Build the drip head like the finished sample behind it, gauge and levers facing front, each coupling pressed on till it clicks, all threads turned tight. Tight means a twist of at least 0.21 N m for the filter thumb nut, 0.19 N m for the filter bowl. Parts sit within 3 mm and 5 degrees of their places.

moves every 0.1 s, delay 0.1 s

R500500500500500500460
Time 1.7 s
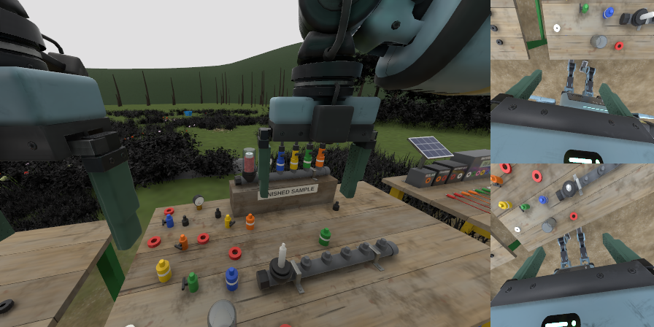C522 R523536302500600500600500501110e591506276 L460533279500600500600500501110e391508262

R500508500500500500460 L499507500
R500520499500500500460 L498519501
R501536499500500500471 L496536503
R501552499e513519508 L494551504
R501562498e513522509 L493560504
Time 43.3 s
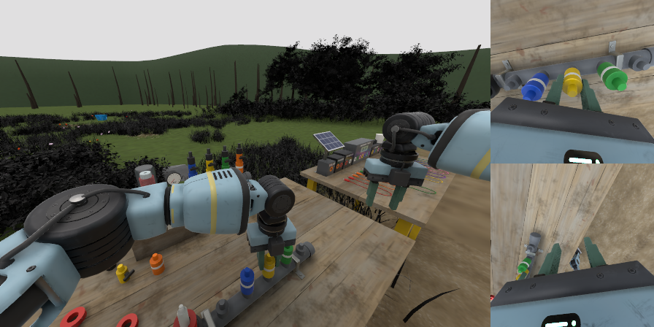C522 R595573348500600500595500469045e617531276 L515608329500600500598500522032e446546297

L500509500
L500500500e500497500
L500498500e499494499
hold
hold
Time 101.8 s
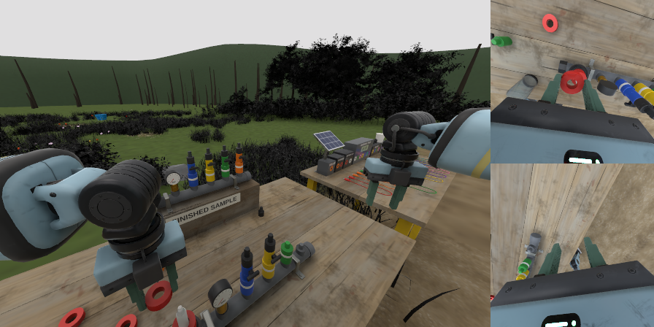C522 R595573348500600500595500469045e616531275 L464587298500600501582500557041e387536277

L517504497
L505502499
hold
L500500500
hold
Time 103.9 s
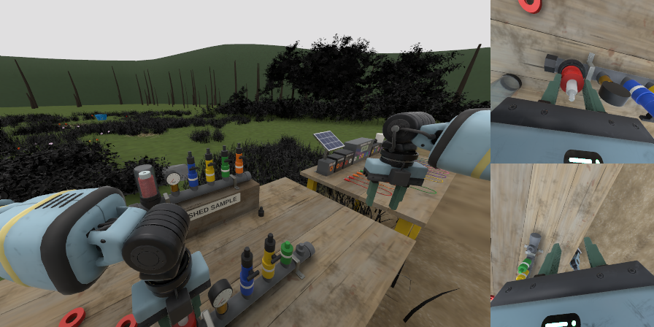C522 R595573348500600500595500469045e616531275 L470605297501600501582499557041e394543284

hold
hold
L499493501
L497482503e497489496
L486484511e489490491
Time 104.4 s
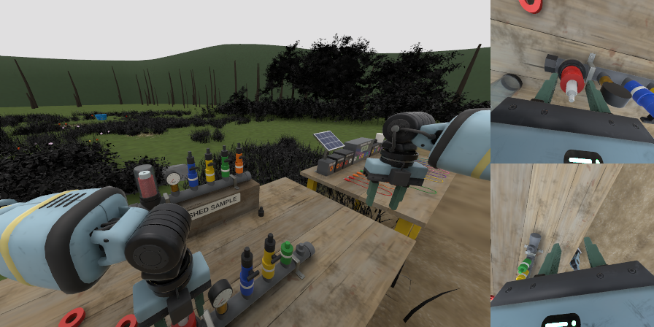C522 R595573348500600500595500469045e616531275 L470604297500600500582500557054e395543284

L468498524
L454514528
L447524522
L445528511500500500511
L445529497e465515465
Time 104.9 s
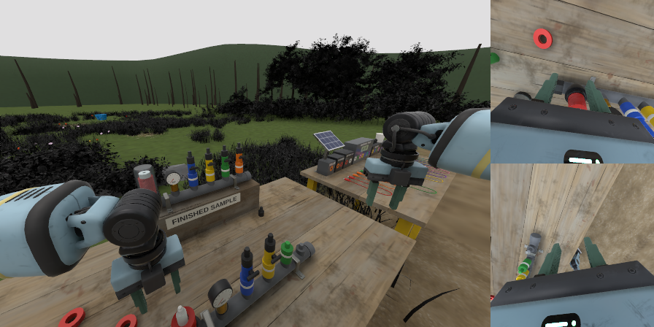C522 R595573348500600500595500469045e616530275 L452606307500600500582500558054e382546275

L455528491e470512467
L470524492e481510477
L485517496
L495507499
hold
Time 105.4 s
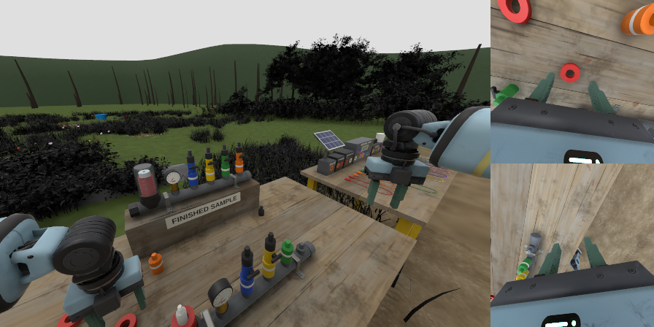C522 R595572348500600500595500469045e616530275 L431618304500600500582500557065e370551261

hold
hold
hold
L499508500
L498516499
L498520498500499499500
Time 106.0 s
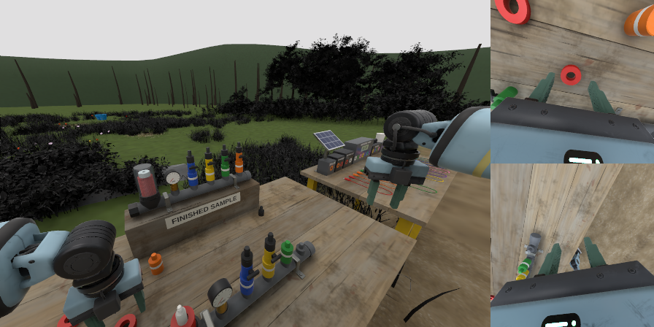C522 R595572348500600500595500469045e616530275 L431621304500600500582501557065e369552261

L499518500
L500511500
hold
hold
hold
L500500500500500500460
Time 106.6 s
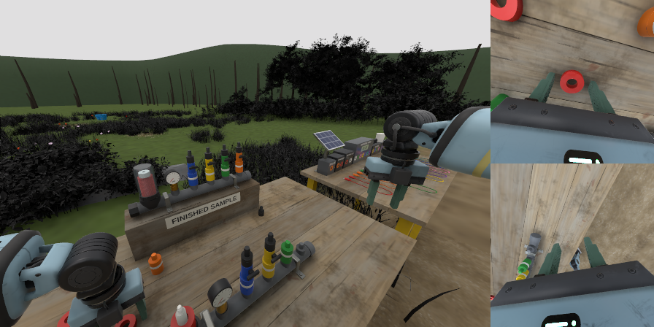C522 R595572348500600500595500469045e616530275 L431627304500600500581500558065e369555260

L500500500500500500460
L500500500500500500460
L500500500500500500460
L500500500500500500490
L500500500500500500490
L500500500500500500490
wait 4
L500488500
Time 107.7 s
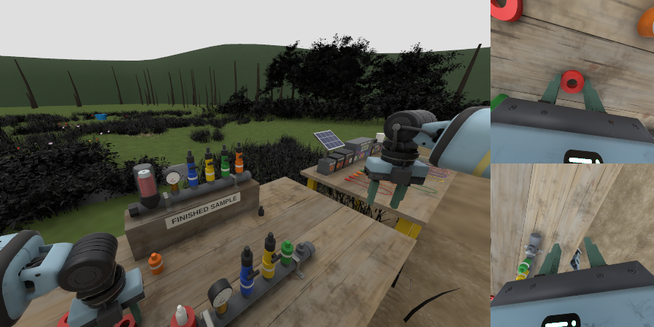C522 R595572348500600500595500469045e616530275 L431627304500600500581500558041e369555260

L500473500
L501456500e498481496
L504444499e501476499
L516441496e509474507
L531448493499501501500
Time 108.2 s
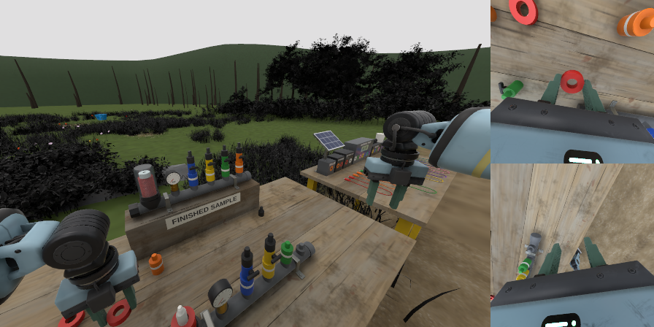C522 R595573348500600500595500469045e616530275 L431610304501600501581499558041e369549259

L545459491
L554470489
L559478489e540479534
L557484489e543480531
L545493491e535487523
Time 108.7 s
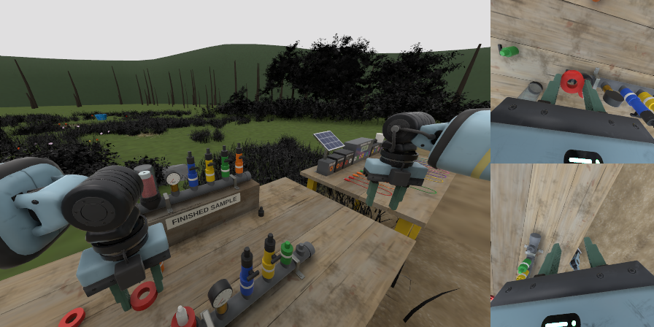C522 R595573348500600500595500469045e616531275 L456590300500600500582500558041e384537274

L530501494
L514504497
hold
L500500500
hold
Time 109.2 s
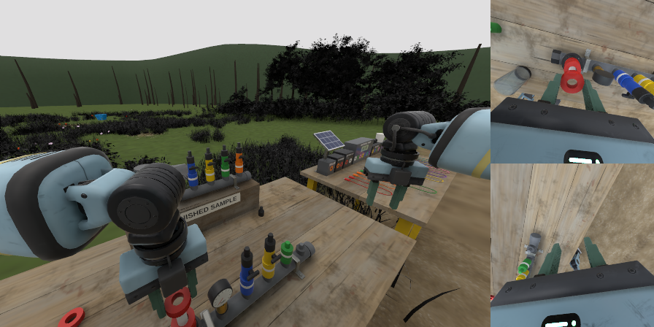C522 R595573348500600500595500469045e616530275 L470588297500600500582500558041e395533281

hold
L500506501
L500512501
L500515500
L500515500
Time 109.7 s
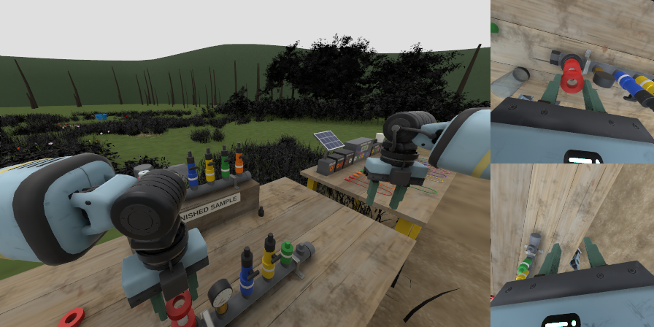C522 R595573348500600500595500469045e616530275 L471591297500600500582500558041e395534282

L500515500
L500516500
L500517500
L500514500
L500508500
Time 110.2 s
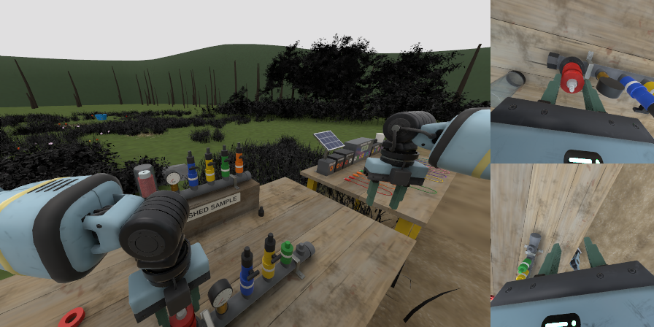C522 R595573348500600500595500469045e616530275 L470600297500600500582500558041e395539283

hold
hold
L500502500500500500513
hold
hold
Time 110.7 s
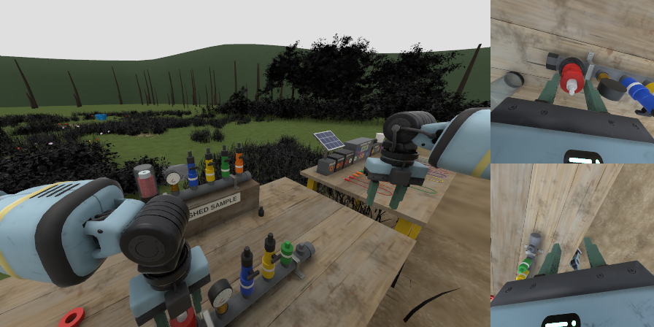C522 R595573348500600500595500469045e616530275 L470602297501600500582500558053e395540283

hold
L500494500
L500485500
L500474501e501483496
L500462500
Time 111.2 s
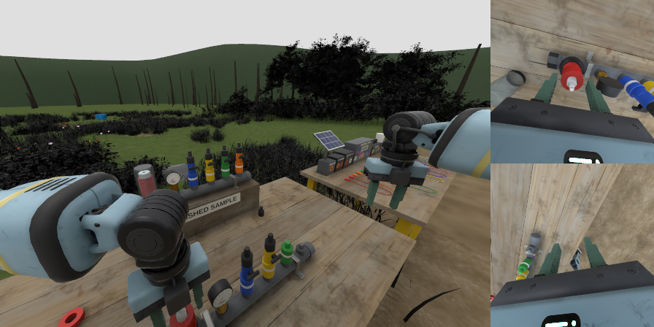C522 R595573348500600500595500469045e616530275 L471597297500600500582500558054e395539283

L500461499
L500469499
L500481500
L500492501
hold
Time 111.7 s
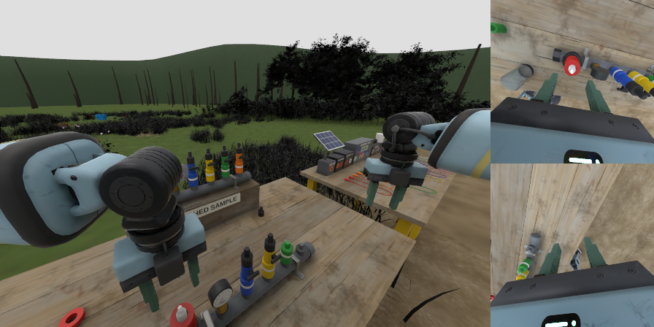C522 R595573348500600500595500469045e616531275 L470582297501600500582499558054e395531281

L500500500
hold
B500499501
B501497503
L500500500 B502494507
B503491511
B504487514
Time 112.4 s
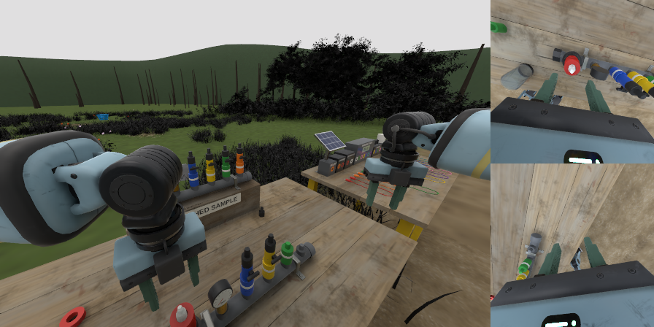C522 R595573348500600500595500469045e616531275 L471582297501600500582500558054e395530281

B506484518
B507481521
B508479525
B509476528
B510473530
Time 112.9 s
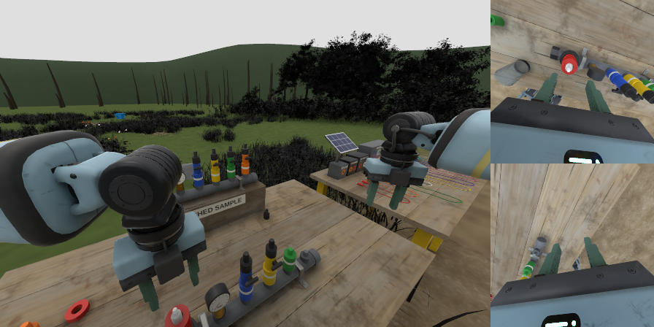C522 R595573348500600500595500469045e616531275 L470582297501600500582500558054e395530280

B510471532
B511470535
B512468538
B513466540
B514464541
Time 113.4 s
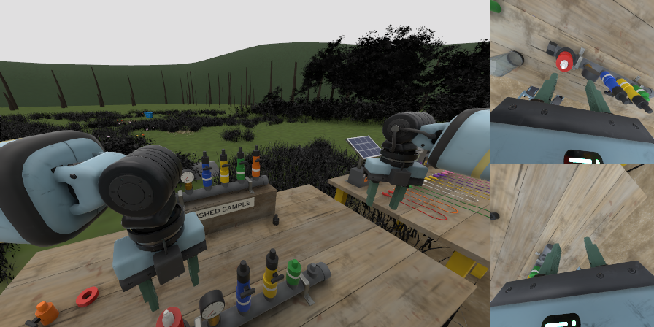C522 R595573348500600500595500469045e616531276 L470582297501600500582499558054e395530281

B514463542
B515462543
B515462544
B515462544
B515461545
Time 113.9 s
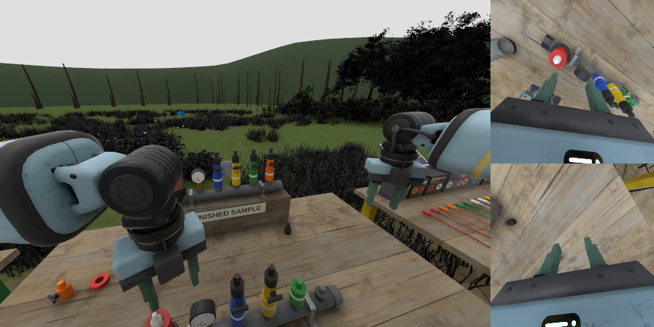C522 R595573348500600500595500469045e616531275 L470582297501600500582500558054e395530281

B515461544
B514462543
B514463543
B514464542
B513465540
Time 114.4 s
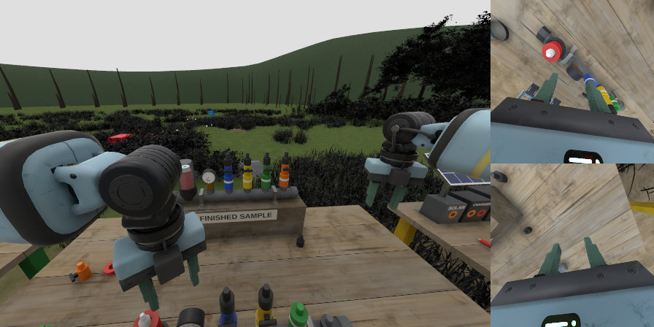C522 R595573348500600500595500469045e616531275 L470582297501600500582500558054e395530281

B512467538
B512468537
B512470534
B511472532
B509475529
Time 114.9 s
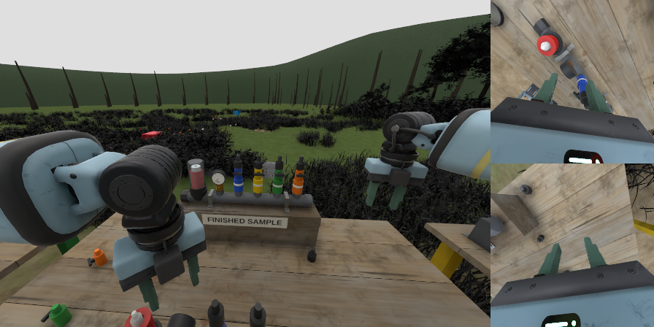C522 R595573348500600500595500469045e616531275 L470582297501600500582500558054e395530281

B508478526
B507480523
B506482520
B505486516
B504489513
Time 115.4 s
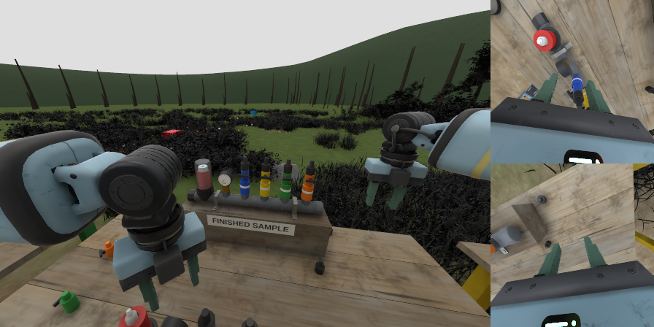C522 R595573348500600500595500469045e616531275 L470582297501600500582500558054e395530280

B503492509
B502495506
hold
hold
hold
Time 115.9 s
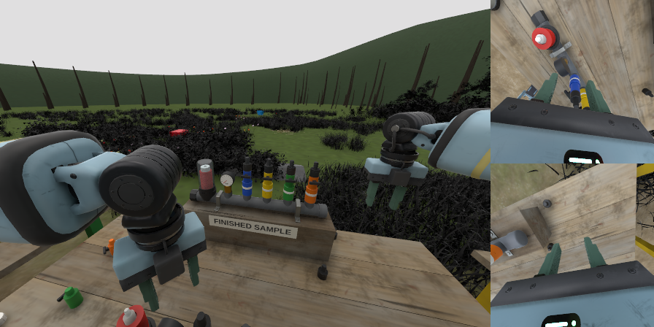C522 R595573348500600500595500469045e616531275 L470582297500600500582500558054e395530280

L493502503500506500495
L485505508500514500500
L474508513500524500500
L466510517500531500500
L462512519500535500500e473517484
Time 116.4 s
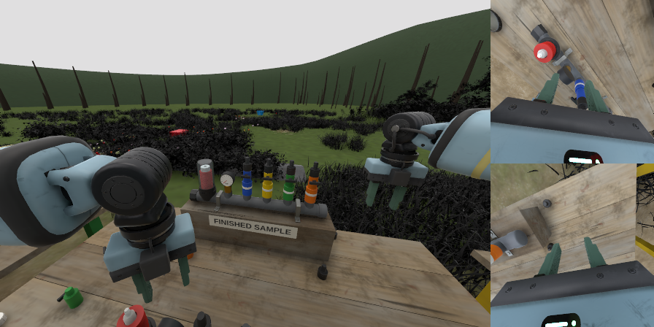C522 R595573348500600500595500469045e616531275 L464584300500600500592500540049e390534278

L460513519501537500500e475514482
L459512517501538500500
L459512516500538500500
L459512515500538500500
L458512515501538501500
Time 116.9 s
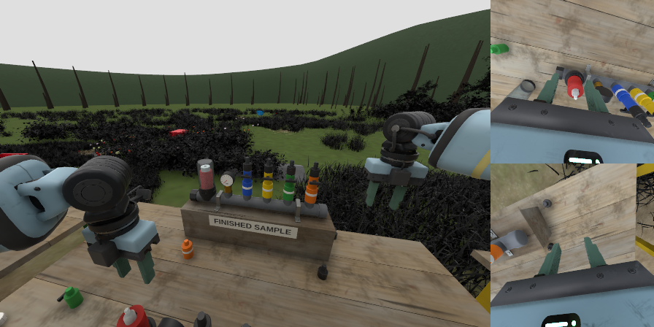C522 R595573348500600500595500469045e616531275 L442590309501600500596499473049e377543269

L458512513501538501500e482509480
L458512511501538500500e484506479
L457512510501538500500
L457513507501538500500
L456513505501538501500
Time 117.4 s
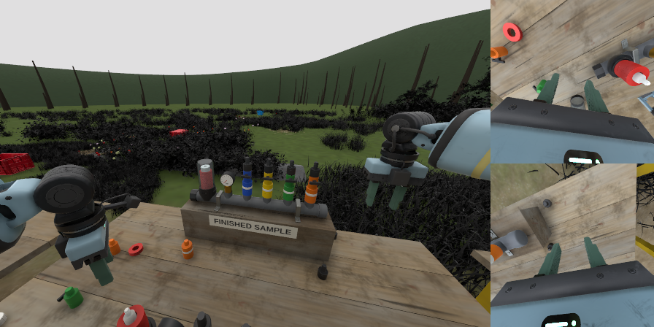C522 R595573348500600500595500469045e616531275 L418597316500600500555500417049e368549258

L456512504501538501500
L457513503500537500500
L459515502500534500500
L469517501501526501500
L481516500501517501500
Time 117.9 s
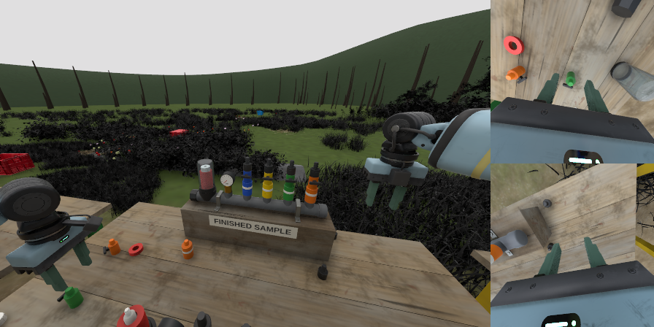C522 R595573348500600500595500469045e616531275 L395605317501600500490500400049e362554248

L491510500500508500500
L498503500500503500500
hold
hold
hold
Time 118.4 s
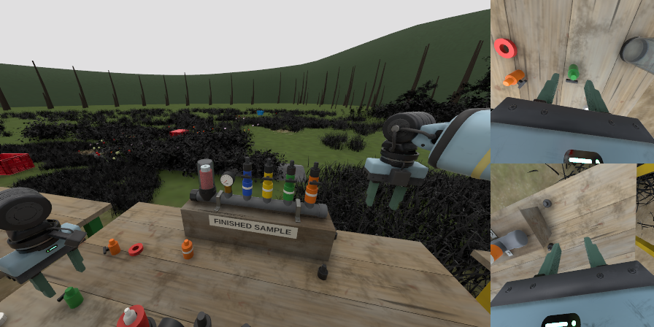C522 R595573348500600500595500469045e616531275 L390609317500600500474500403049e361555245

L498508499500496500500e499497498
L496517499500494500500e499501497
L496525499500495500500e499505498
L498531499
L500528500500499500500
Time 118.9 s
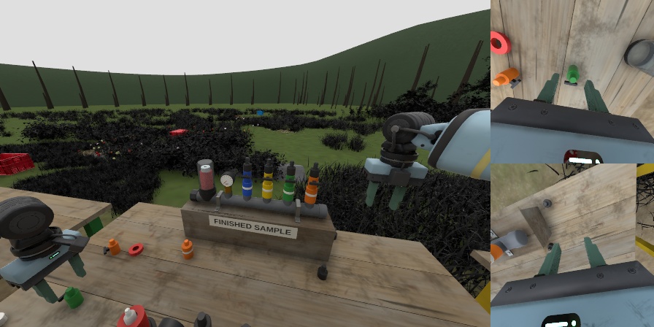C522 R595573348500600500595500469045e616531275 L388616316500600500480500402049e361556245

L500521501
L500511500
hold
L501500500
hold
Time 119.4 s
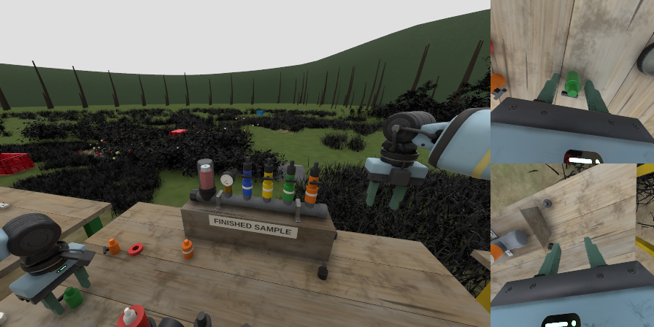C522 R595573348500600500595500469045e616530275 L388625316500600500481500402049e361558245

L500500500500500500460
L500500500500500500460
L500500500500500500460
L500500500500500500468
hold
hold
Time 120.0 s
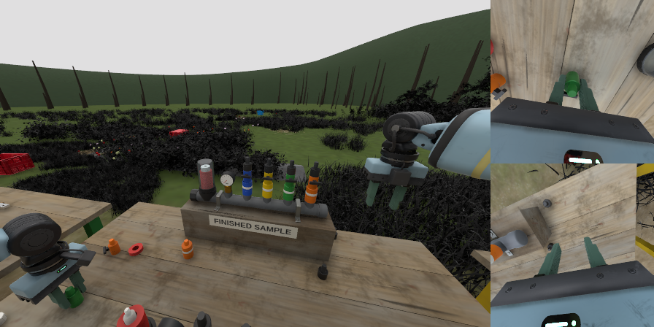C522 R595573348500600500595500469045e616530275 L388625316500600500481500402025e361558245

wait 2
L501489500
L504477500500499500500
L517465500500494500500
L531460500500490500500
L544463500499486500500
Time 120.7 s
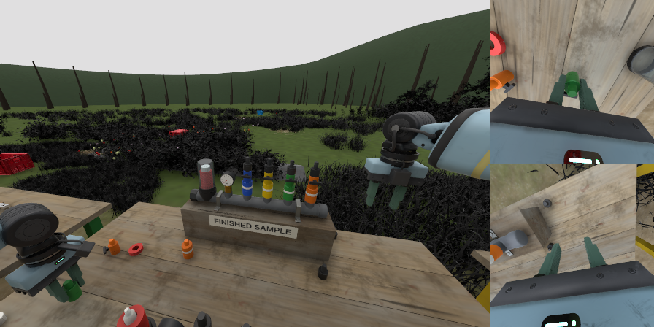C522 R595573348500600500595500469045e616530275 L392616316500600500485500401025e361556246

L552470500499483500500e512487524
L557475499499482500500e517487530
L559478498499481500500e520488532
L559480496499481500500e523488532
L558479495500481500500e525487531
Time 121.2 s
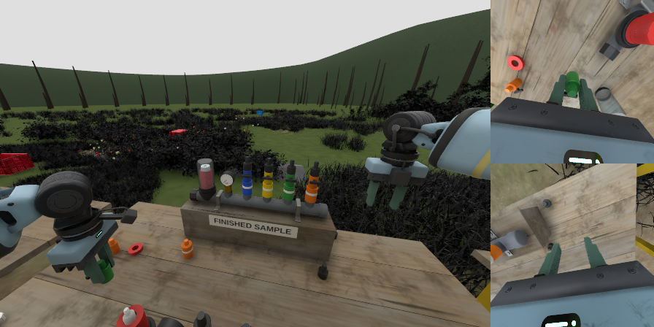C522 R595573348500600500595500469045e616530275 L420599316500600500516500401025e369549259

L558480493500480499500e528487531
L558481490500480499500e531485529
L558479487500480500500e532483527
L557479485500480500500e536482526
L556479483500480500500e537481523
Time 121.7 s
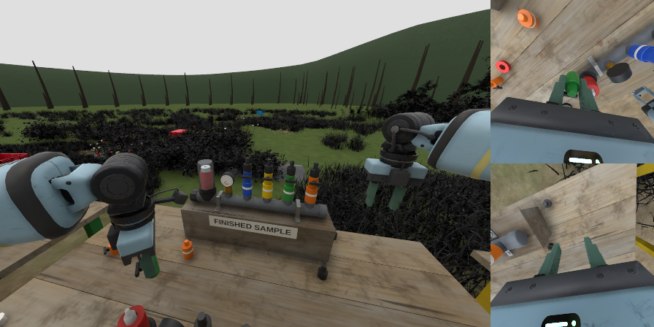C522 R595573348500600500595500469045e616531275 L452589313500600500550500413025e385542276

L555479481500480499500e540479520
L554481478499480499500e542479517
L554480476499480500500e544477514
L552480474500480500500e546476510
L551480472500480500500e546476506
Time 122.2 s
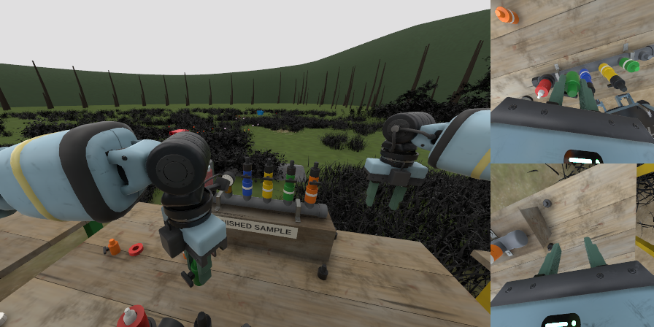C522 R595573348500600500595500469045e616531275 L482577302500600500578500438025e407530287

L551481470500480499500e548476502
L551485469500480499500e548478499
L549498469500481500500e548484498
L545514471500483500500e545493499
L529534481500489499500e530506503
